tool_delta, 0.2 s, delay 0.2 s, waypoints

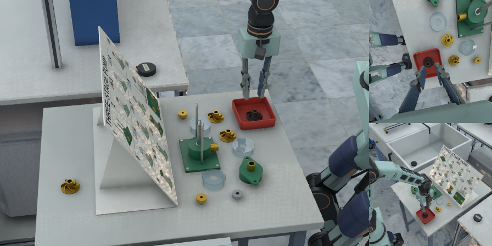R 182 961 1355, -2 100 0, -98 -2 -20, 29. Base. Camera 1059, 0 62 78, 100 0 0

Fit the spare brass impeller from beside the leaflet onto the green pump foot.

R517566431489499468499
